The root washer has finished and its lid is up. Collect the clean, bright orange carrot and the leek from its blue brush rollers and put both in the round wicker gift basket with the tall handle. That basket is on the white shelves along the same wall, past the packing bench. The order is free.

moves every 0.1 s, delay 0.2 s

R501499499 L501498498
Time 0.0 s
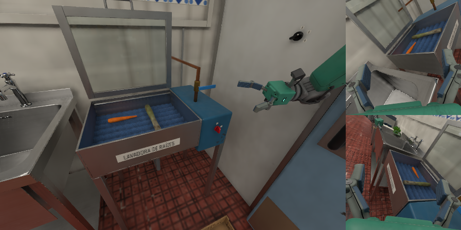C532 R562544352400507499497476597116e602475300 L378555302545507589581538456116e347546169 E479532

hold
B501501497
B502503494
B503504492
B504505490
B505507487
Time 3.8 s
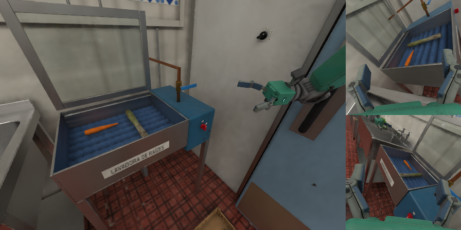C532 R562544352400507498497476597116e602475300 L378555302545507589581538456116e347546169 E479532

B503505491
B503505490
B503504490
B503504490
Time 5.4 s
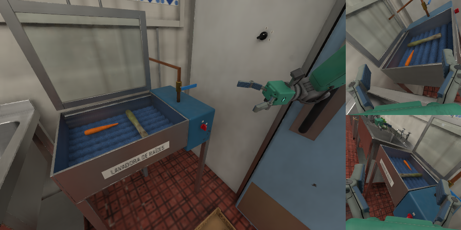C532 R562544352400507499497476597116e602474300 L378555302545507589581538456116e347546169 E479532

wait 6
R498501500499500499500
R493505502498500497500e497501503
R485510505497500495500e496502505
R479515508496500493500e495503507
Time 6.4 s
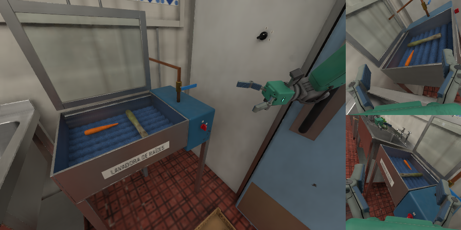C532 R561544352400508498497477597116e601474300 L378555302545507589581538456116e347546169 E479532

R473519509495500490500e492504509
R467523511494500488500e490504510
R461526511493501486500e488504511
R457528512493502485500e486505512
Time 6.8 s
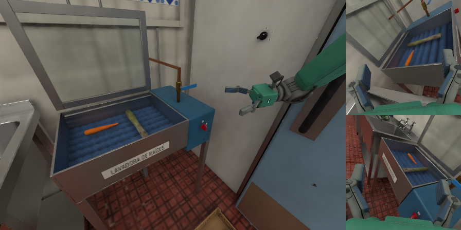C532 R549553356402521497493485599116e598476304 L378555302545507589581538456116e347546169 E479532

R453529512494503484500e485506513
R450529512495505483500e484506513
R448528511496507483500e483507513
R446525510497508484500e483508514
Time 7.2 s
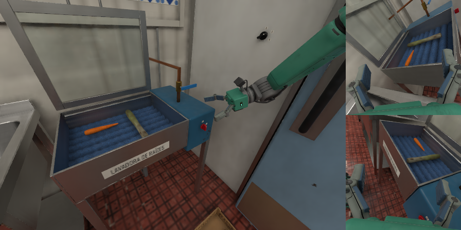C532 R530565362409541497495495600116e593478309 L378555302545507589581538456116e347546169 E479532

R445521509498510486500e482509514
R446515508499511488500e482509513
R447511507501512490500e483510513
R449504506502513492500e484510512
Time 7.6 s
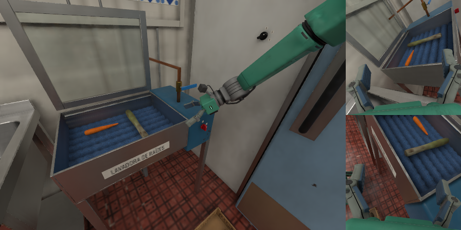C532 R507574366419559506506499600116e586482314 L378555302545507589581538456116e348546169 E479532

R451499504502514494500e484510511
R455494502503515497500e486510510
R459490501503514499500e487510510
R464487500503514500500
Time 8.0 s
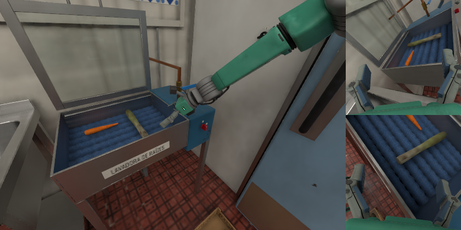C532 R487575368427565522525495597116e580485318 L378555302545507589581538456116e348546169 E479532

R468484500503513502500
R474485498502511503500
R480485498502509503500
R485487499502508503500
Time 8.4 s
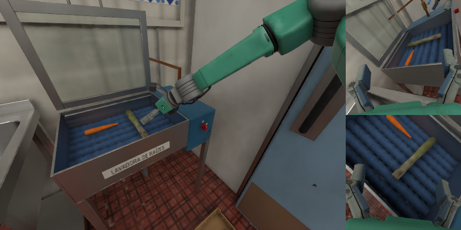C532 R473570368432564536542493591116e576488321 L378555302545507589581538456116e348546169 E479532

R489490498501506503500
R494494499
R499496499500501501500
hold
